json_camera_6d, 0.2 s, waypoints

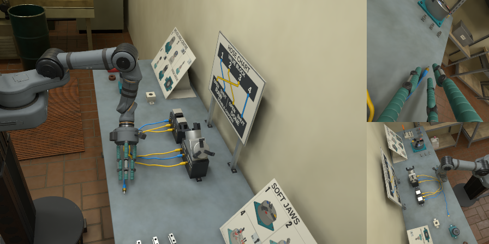R -234 224 1230, 3 97 -22, 16 -22 -96, 38. Base. Camera 1025, 11 -77 -63
{"arm": {"position": [-0.234, 0.224, 1.230], "rotation": [0.987, 0.002, 0.163, 0.159, -0.224, -0.962], "gripper": 0.038}, "base": [0.000, 0.000, 0.000]}

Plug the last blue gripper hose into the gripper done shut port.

{"arm": {"position": [-0.236, 0.228, 1.229], "rotation": [0.986, -0.003, 0.169, 0.164, -0.224, -0.961], "gripper": 0.035}, "base": [0.000, 0.000, 0.000]}
